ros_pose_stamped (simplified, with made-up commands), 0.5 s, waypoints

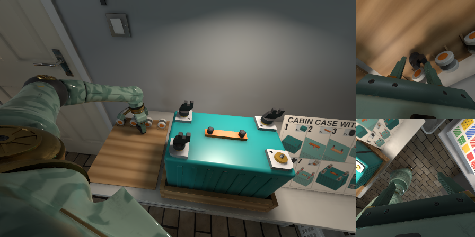R 415 -390 501, 0 0 -100, 0 -100 0, 110. L 428 519 45, -1 -1 -100, 36 93 -1, 48. Base. Head 38 45. Camera 143 50 624, 56 43 -71, 61 -79 0
right_pose: {position: {x: 0.4150, y: -0.3904, z: 0.5006}, orientation: {x: -1.000, y: 0.000, z: 0.000, w: 0.000}}
right_gripper: {position: 0.1100}
left_pose: {position: {x: 0.4282, y: 0.5191, z: 0.0454}, orientation: {x: -0.186, y: -0.983, z: 0.003, w: 0.003}}
left_gripper: {position: 0.0484}
base: {forward: 0.0000, left: 0.0000, turn_left: 0.000}
head: {pan: 0.662, tilt: 0.786}

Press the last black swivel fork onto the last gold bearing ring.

right_pose: {position: {x: 0.4150, y: -0.3906, z: 0.5004}, orientation: {x: -1.000, y: 0.000, z: 0.000, w: 0.000}}
left_pose: {position: {x: 0.4294, y: 0.5188, z: 0.0242}, orientation: {x: -0.186, y: -0.983, z: 0.000, w: 0.000}}
base: {forward: 0.0000, left: 0.0001, turn_left: 0.000}
